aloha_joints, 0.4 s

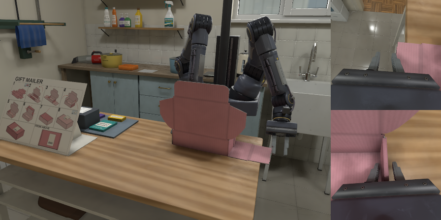R joints -44 62 -28 114 55 -22 -30, 511 -84 33, 61 -14 -78, -3 -99 16, 34. L joints -14 55 -51 115 -44 -37 38, 519 346 32, 64 5 -76, 2 -100 -5, 30. Torso joints 580. Base. Camera 1515 272 498, -88 -36 -32, -39 92 1
[-0.238, 0.967, -0.897, 2.001, -0.767, -0.639, 0.658, 0.27, -0.765, 1.078, -0.496, 1.984, 0.958, -0.377, -0.532, 0.31, 0.580, 0.000, 0.000, 0.000]

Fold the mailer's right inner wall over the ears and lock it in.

[-0.239, 0.964, -0.896, 1.998, -0.772, -0.634, 0.662, 0.27, -0.757, 1.149, -0.479, 1.959, 0.964, -0.455, -0.502, 0.31, 0.578, 0.000, 0.000, 0.000]
